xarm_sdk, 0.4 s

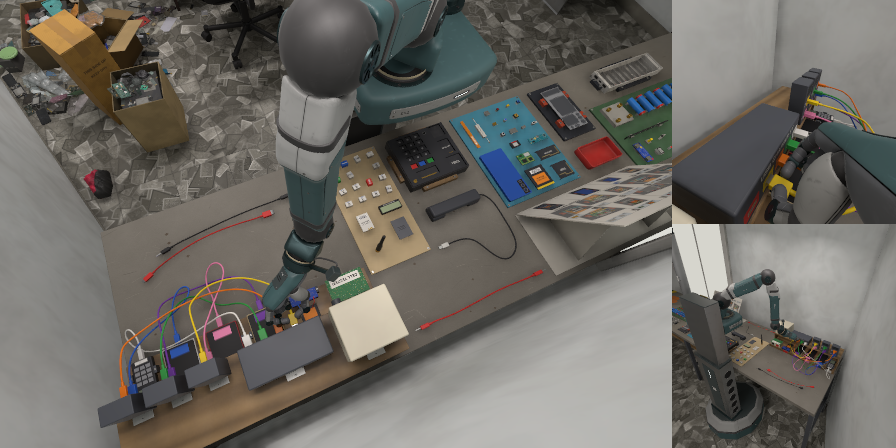R 412 -384 918, 54 4 -84, 4 -100 -2, 4, tips 18 33 108, 18 59 109, 7 45 62. Base. Camera 520 -355 1690, -33 18 -93, 40 92 3
arm.set_servo_cartesian([412.0, -384.4, 917.8, -178.9, -33.0, 1.8])
arm.set_gripper_position(36)
arm.move_thumb(17.5, 32.9, 107.6)
arm.move_index(18.1, 59.1, 108.7)
arm.move_middle(6.6, 44.9, 62.1)
base.move(0.0, 0.0, 0.0)

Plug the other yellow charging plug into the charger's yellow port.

arm.set_servo_cartesian([409.3, -383.4, 920.8, -178.9, -33.0, 1.8])
arm.set_gripper_position(105)
arm.move_thumb(17.6, 28.1, 106.5)
arm.move_index(17.1, 66.1, 107.7)
arm.move_middle(6.6, 43.9, 68.1)
